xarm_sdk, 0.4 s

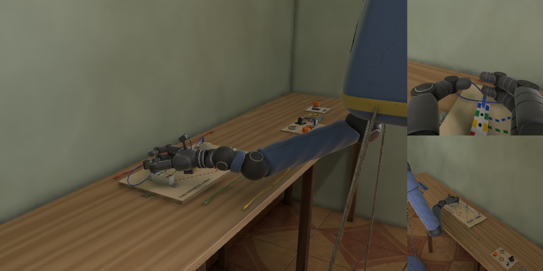R 798 32 98, 96 24 -14, 25 -97 4, 17, tips 0 -19 159, 15 17 160, -15 23 161. Base. Camera -66 1033 604, 52 -80 -31, -84 -54 0
arm.set_servo_cartesian([798.4, 31.9, 98.0, 164.9, -81.7, 29.2])
arm.set_gripper_position(92)
arm.move_thumb(0.0, -18.8, 158.6)
arm.move_index(15.2, 17.3, 159.9)
arm.move_middle(-15.2, 23.2, 161.2)
base.move(0.0, 0.0, 0.0)

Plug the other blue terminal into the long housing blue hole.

arm.set_servo_cartesian([801.4, 39.6, 91.7, 166.8, -82.0, 27.5])
arm.set_gripper_position(0)
arm.move_thumb(0.0, -19.2, 158.2)
arm.move_index(15.2, 17.9, 159.7)
arm.move_middle(-15.2, 9.2, 158.0)
base.move(0.1, 0.1, 0.0)
